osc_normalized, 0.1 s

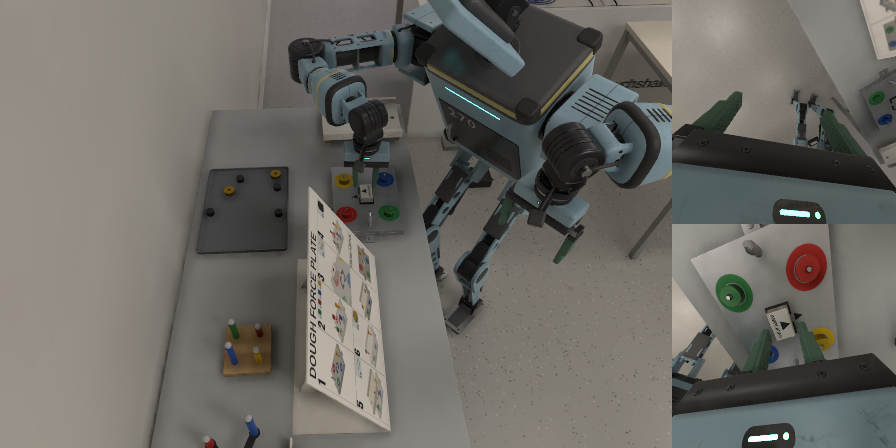R 426 -100 81, 0 1 -100, 73 -68 0, 37. L 435 348 288, 0 0 -100, 0 -100 0, 110. Base. Camera 1069 535 1006, -41 -48 -77, -76 66 -1

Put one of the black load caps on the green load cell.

[0.059, -0.036, 0.043, 0.003, 0.005, -0.116, 0.33, 0.000, 0.000, 0.000, 0.000, 0.000, 0.000, -1.00, 0.000, 0.000, 0.000]
